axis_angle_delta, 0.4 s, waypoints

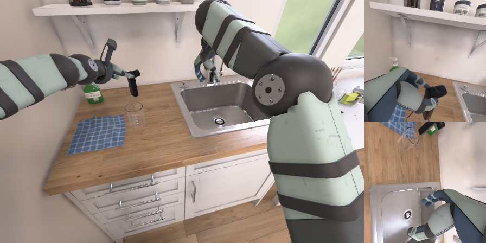R 619 -242 230, -10 -41 -90, 86 42 -29, 58, tips 12 3 104, 20 74 106, 6 74 105, -8 34 55. L 708 35 238, 40 -74 -55, -87 -49 3, 14, tips 13 -20 104, 12 -55 105, 6 -38 52, -8 -36 47. Camera 137 -21 477, 74 -19 -65, -25 -97 0

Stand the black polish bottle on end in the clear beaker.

right position: 0.0 0.0 0.0; rotation: -0.12 -0.79 0.60 0.6; gripper: 5.8; thumb: 0.0 -0.1 0.0; index: 0.0 0.0 0.0; middle: 0.0 0.0 0.0; ring: 0.0 0.0 -0.1
left position: 0.1 2.0 -2.6; rotation: 0.97 0.22 -0.03 5.3; gripper: 0.1; thumb: 0.1 -1.5 -0.4; index: 0.2 1.4 -0.5; middle: 0.0 0.0 0.1; ring: 0.0 0.1 0.1
